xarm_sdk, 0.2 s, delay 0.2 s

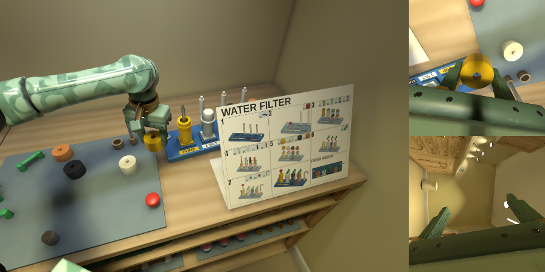R -191 -203 744, -79 54 29, 0 -47 88, 110. L 459 298 1004, 0 1 -100, -10 99 1, 55. Base. Camera 126 27 1426, 67 23 -71, 33 -94 0
right.set_servo_cartesian([-190.7, -203.3, 744.4, 71.7, 22.0, -131.4])
right.set_gripper_position(850)
left.set_servo_cartesian([458.8, 298.3, 1004.2, 179.4, 0.2, -174.3])
left.set_gripper_position(423)
base.move(0.0, 0.0, 0.0)

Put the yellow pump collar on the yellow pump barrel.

right.set_servo_cartesian([-190.7, -203.4, 744.3, 71.7, 22.0, -131.4])
left.set_servo_cartesian([518.2, 276.7, 1089.9, 179.8, 0.3, -141.8])
left.set_gripper_position(357)
